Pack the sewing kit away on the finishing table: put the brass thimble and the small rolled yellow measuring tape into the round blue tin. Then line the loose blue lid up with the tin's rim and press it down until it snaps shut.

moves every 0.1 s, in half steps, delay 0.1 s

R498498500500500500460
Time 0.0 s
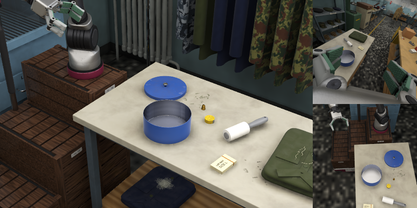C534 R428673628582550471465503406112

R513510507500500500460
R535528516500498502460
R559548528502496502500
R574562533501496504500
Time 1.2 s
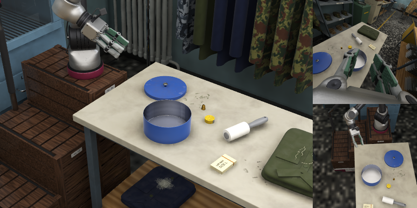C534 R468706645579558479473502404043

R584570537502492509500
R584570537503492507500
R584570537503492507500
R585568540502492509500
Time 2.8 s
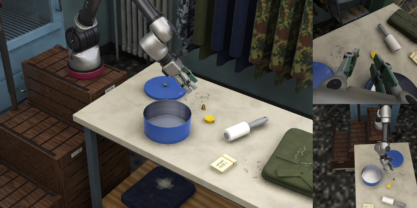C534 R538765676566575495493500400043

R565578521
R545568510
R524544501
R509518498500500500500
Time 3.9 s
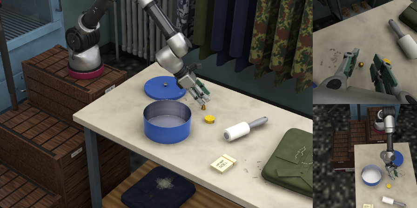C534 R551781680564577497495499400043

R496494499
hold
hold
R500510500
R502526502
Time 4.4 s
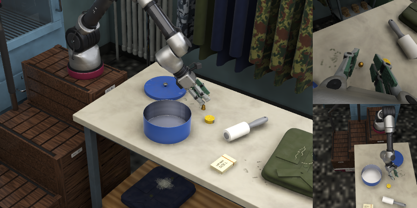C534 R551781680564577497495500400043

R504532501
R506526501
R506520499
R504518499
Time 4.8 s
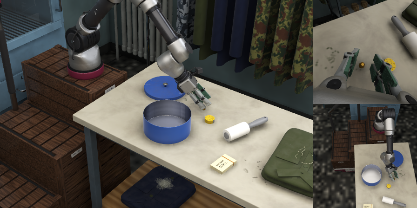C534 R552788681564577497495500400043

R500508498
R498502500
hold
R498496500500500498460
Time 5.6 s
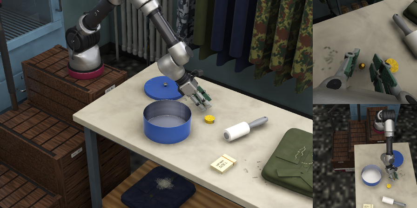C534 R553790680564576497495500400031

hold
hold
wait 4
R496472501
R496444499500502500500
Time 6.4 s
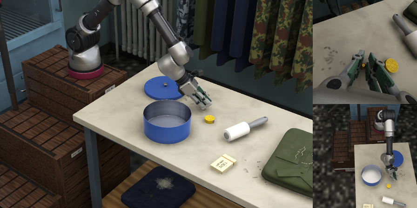C534 R553789680564577497495500400015

R495412497500506500500
R492398492502510502500
R477396474502514502500
R461410454500516502500
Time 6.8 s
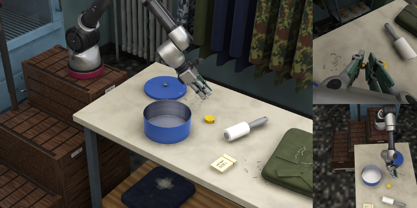C534 R552773679564577495491500400015

R444440430500518502500
R433466417500520502500
R427484407500520502500
R425490407500518502500
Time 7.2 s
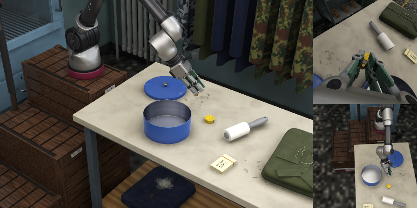C534 R541762665562578487479501402015

R425492407500518502500
R425492407500518502500
R427494407500516502500
R428498412500514502500
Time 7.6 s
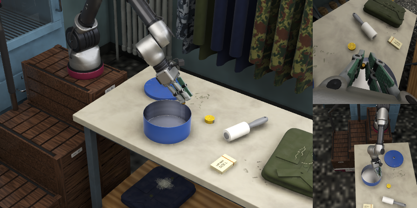C534 R527761647559578480467500406015

R441506427500510502500
R457512447
R478512472
R490504490
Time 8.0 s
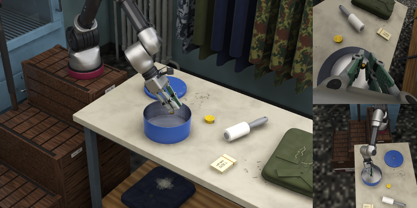C534 R516763634557579477462500407015

hold
hold
hold
R500528502
R500562502
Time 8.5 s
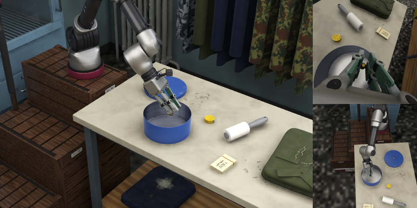C534 R516763633557579477462500408015

R500592500
R498594500
R498584500
R496562501
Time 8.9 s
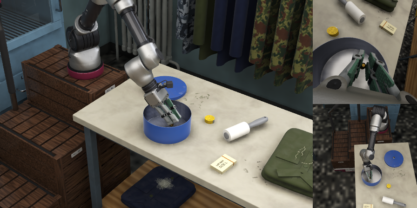C534 R517779633557579477462500408015

R496534499
R496516501500500498512
hold
R498500502
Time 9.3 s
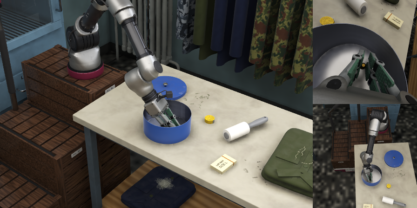C534 R516788633557579476462500408015

hold
hold
hold
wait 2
R498464500
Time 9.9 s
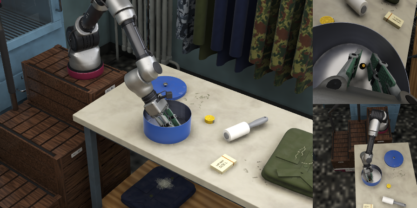C534 R516789633557579477462500408027

R498430502500500500539
R501398504
R512394511
R540412532500498502500
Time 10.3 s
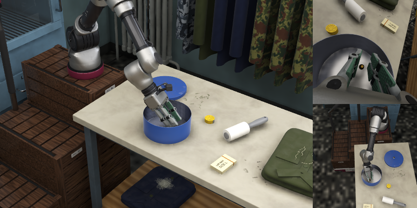C534 R516777634557579477462500408030

R566442552500496502500
R587476569500494502500
R590496572500492500500
R594510573502490500500
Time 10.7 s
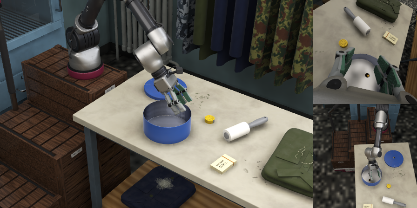C534 R528765642557579478464500407066

R591520568502490500500
R588542557500492500500
R577560542500494498500
R557570521500496498500
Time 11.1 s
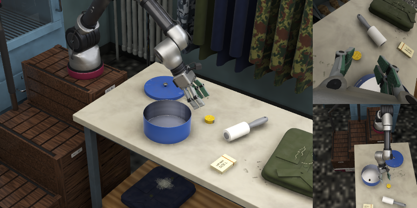C534 R545768655557580482469500405066

R534560506
R513536499500498500500
hold
hold
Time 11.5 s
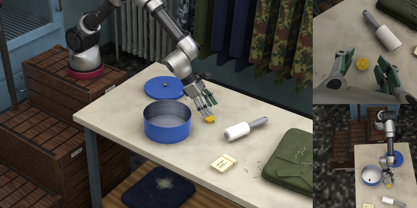C534 R556782659557580483472500404066

hold
hold
hold
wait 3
R501518496
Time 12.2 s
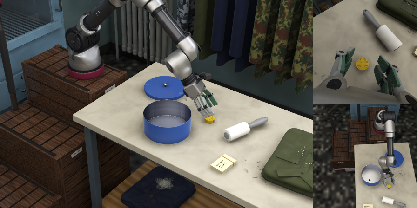C534 R556782659558580483472500404066

R508538494
R510544494
R507530495
R502512498
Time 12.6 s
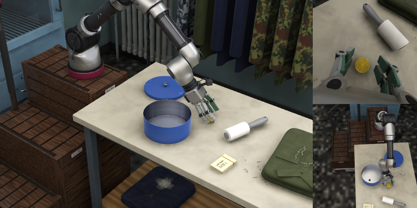C534 R558789658557580483472500404066

hold
hold
R496496499500500498460
R498496500500500498460
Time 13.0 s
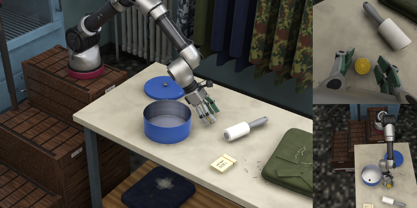C534 R558790658558580483472500404066

R498496500500500500460
hold
R496498499
R496498499500500500460
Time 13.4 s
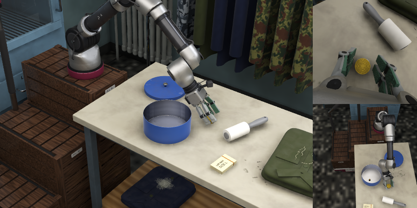C534 R558790658558580483472500404047

R496498499500500500460
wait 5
R498472500
R498442500
R494406499
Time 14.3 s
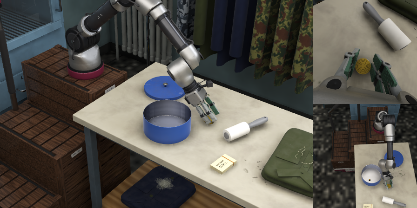C534 R558789658558580483472500404040

R484390496
R457392490500498500500
R428410482
R402442472500498500500
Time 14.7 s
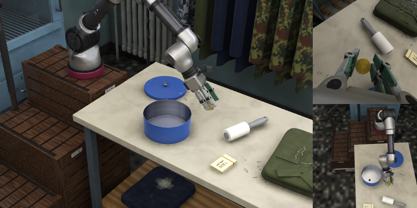C534 R555770657558580483473500404040

R386468468500498500500
R378486466
R380494467500498500500
R402504472
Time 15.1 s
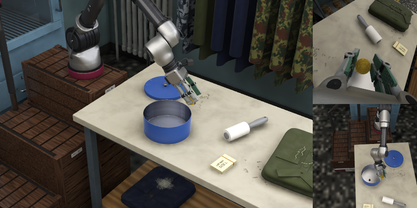C534 R534762651558580484474500404040

R427512479
R459512489
hold
R494500499
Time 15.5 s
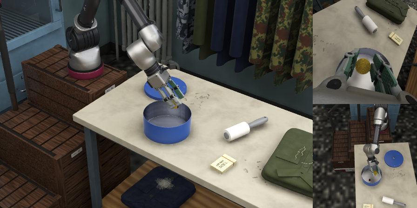C534 R519764647559579484474500403040

hold
hold
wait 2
R500498502
hold
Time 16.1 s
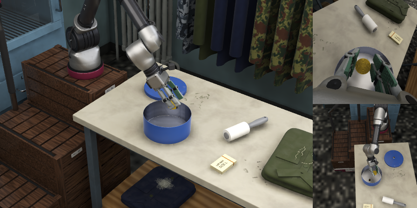C534 R519764647558580484474500403040

hold
R496496501
hold
hold
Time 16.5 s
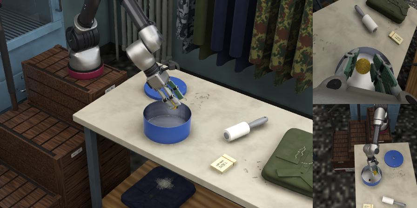C534 R519764647558580484474500403040

R498528500
R500562500
R500592500
R498594500
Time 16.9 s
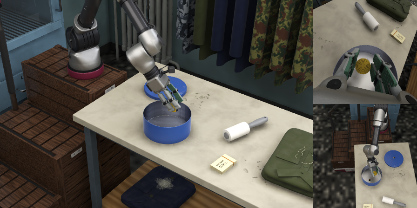C534 R519770647558580484474500403040

R496582499
R496560499
R496534499
R496514499500500500510
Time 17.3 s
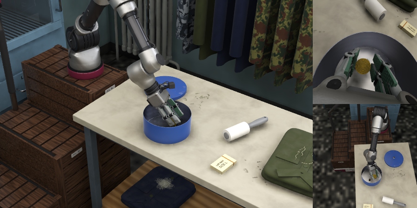C534 R519787647558580484474500403040

R498504500
hold
hold
hold
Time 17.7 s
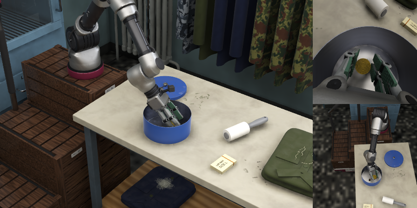C534 R519789647558580484474500403040

hold
hold
hold
R496464501
R496428501500500500496
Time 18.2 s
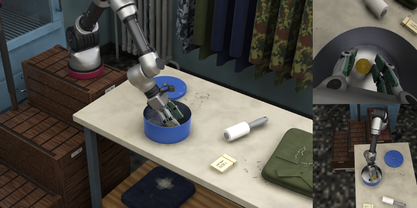C534 R519789647558580484474500403050

R497396505500498500500
R496392516
R491410549500494500500
R483440584500492500500
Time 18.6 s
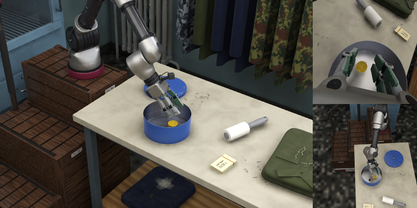C534 R519772648558580485475500403046

R479474610500488500500
R479494618502484500500
R479504620502482500500
R478506622502482500500
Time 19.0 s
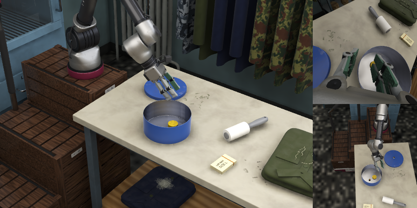C534 R515765667559580489482499402046

R476506622502482500500
R476506622502482500500
R476506622502482500500
R478508622502482500500
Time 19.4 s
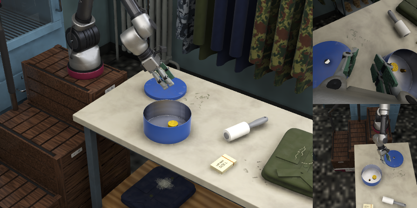C534 R511766691560580496494499400046

R483520619502482500500
R489532610502484500500
R498546580502490500500
R506550545
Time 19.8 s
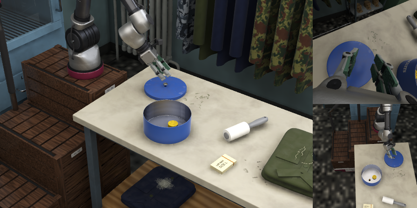C534 R508769712560580502504499400046

R506536518
R501514504
hold
R496498499500498500500
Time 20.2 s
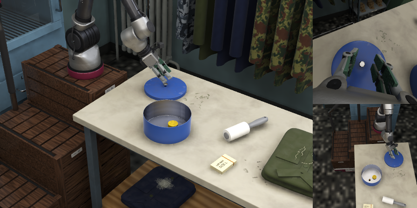C534 R509778721560580504507500400046

hold
hold
R502518500
R508536500
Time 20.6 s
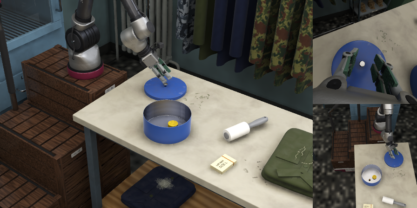C534 R509778721559580504507500400046

R510542500
R506528499
R502514500
hold
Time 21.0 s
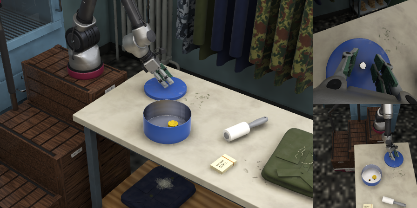C534 R511784721559581504507500400046

hold
R496496499500500498460
R496496499500500498460
R496496499500500500460
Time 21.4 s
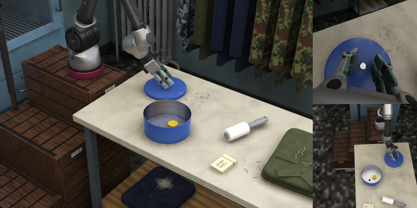C534 R512786721560580504507500400046

R498496500500500500460
R498498500500500500474
R498498500
hold
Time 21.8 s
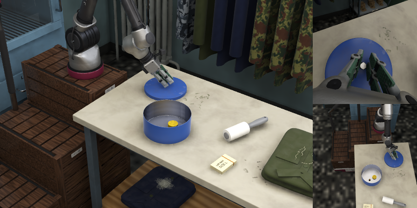C534 R512786721560580504507500400020

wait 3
R498474502
R498446500500502500500
R497414497500506500500
R496398489500510500500
